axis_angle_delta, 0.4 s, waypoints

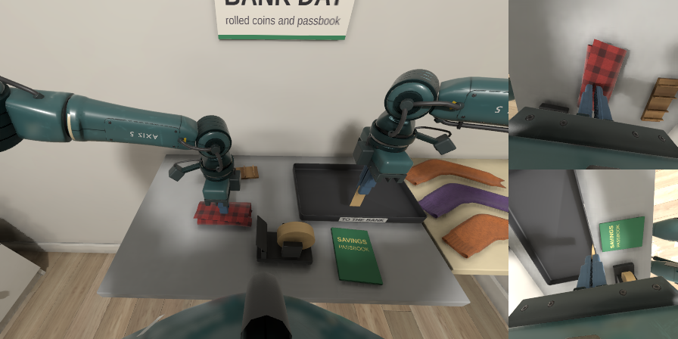R 432 -223 917, 0 0 -100, -100 0 0, 1. L 432 90 832, -1 -1 -100, 100 -1 -1, 6. Base. Camera 112 3 1267, 72 3 -69, 4 -100 0

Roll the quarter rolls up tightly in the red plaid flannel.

right position: 0.0 0.0 0.0; rotation: -0.03 0.24 0.97 0.1; gripper: 0.0
left position: 1.6 -0.1 -1.6; rotation: 0.57 0.78 -0.27 0.1; gripper: 0.8
base: 0.0 0.0 0.0
